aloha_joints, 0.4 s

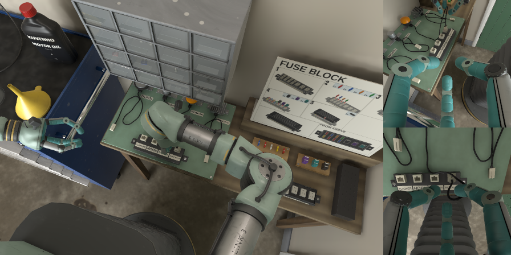R joints 74 18 -91 100 -147 102 -7, 487 -24 921, 16 1 -99, -52 -85 -9, 26, tips 0 -20 146, 19 10 146, -18 11 146. L joints 76 84 -112 123 -38 22 -157, 370 238 987, 33 -80 -50, -71 -56 43, 30, tips 0 23 146, 19 -11 146, -20 -12 147. Torso joints 452. Base. Camera 232 -192 1721, 37 14 -92, 34 -94 -1
[1.330, 1.464, -1.962, 2.152, -0.669, 0.381, -2.738, 0.21, 0.000, 0.023, 0.146, 0.019, -0.011, 0.146, -0.020, -0.012, 0.147, 1.296, 0.312, -1.593, 1.748, -2.560, 1.786, -0.117, 0.18, 0.000, -0.020, 0.146, 0.019, 0.010, 0.146, -0.018, 0.011, 0.146, 0.452, 0.000, 0.000, 0.000]

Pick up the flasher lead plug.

[1.330, 1.468, -1.960, 2.152, -0.669, 0.388, -2.743, 0.21, 0.000, 0.023, 0.146, 0.020, -0.011, 0.146, -0.020, -0.011, 0.146, 1.330, 0.203, -1.701, 1.788, -2.761, 1.722, 0.553, 0.12, 0.000, -0.020, 0.147, 0.017, 0.010, 0.146, -0.017, 0.010, 0.146, 0.452, 0.000, 0.000, 0.000]
